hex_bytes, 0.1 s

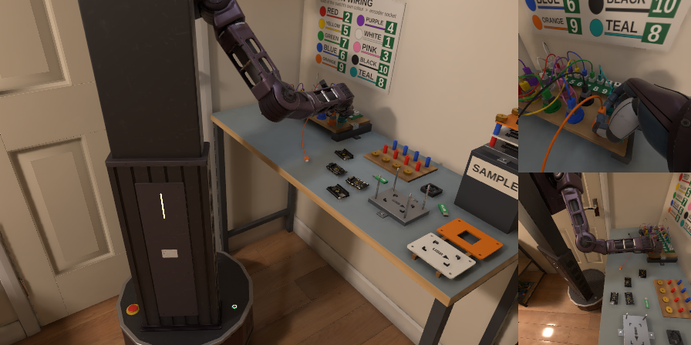R 272 567 1311, -33 79 52, 82 -4 57, 3, tips 17 27 91, 15 48 92, 6 38 53, -8 37 47, -18 36 43. Base. Camera 1446, 0 53 85, 100 -1 0

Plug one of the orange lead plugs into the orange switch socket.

80B7FE8098237C17CCFFF800800800800800800800800800800800800800800800800800800
